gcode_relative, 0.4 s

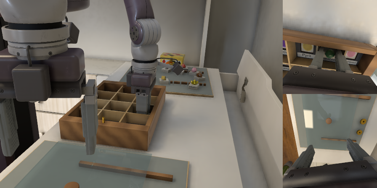R 341 -480 171, 0 0 -100, 96 27 0, 94. L 388 -93 42, 1 0 -100, 0 -100 0, 35. Base. Camera 519 -747 361, -19 91 -37, 98 22 2

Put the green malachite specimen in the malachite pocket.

T2 G91 G1 X0.3 Y0.0 Z-0.3 A0.0 B0.0 C0.0 S49.7
